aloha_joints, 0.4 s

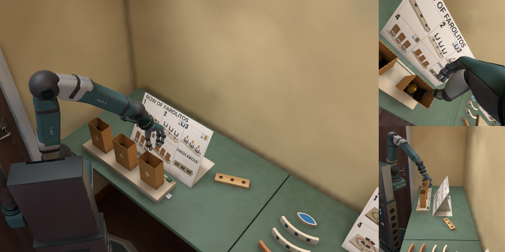R joints 76 0 133 22 -29, 154 -379 250, -31 6 -95, 59 -77 -24, 29, tips 15 24 124, 24 68 125, 6 69 125. Torso joints 688. Base. Camera -937 -309 1451, 70 -14 -70, -18 -98 2
[1.320, 0.000, 2.313, 0.386, -0.502, 0.31, 0.015, 0.024, 0.124, 0.024, 0.068, 0.125, 0.006, 0.069, 0.125, 0.688, 0.000, 0.000, 0.000]

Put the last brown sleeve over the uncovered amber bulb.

[1.322, -0.050, 2.275, 0.479, -0.503, 0.30, 0.015, 0.025, 0.124, 0.024, 0.068, 0.125, 0.006, 0.069, 0.125, 0.688, 0.000, 0.000, 0.000]
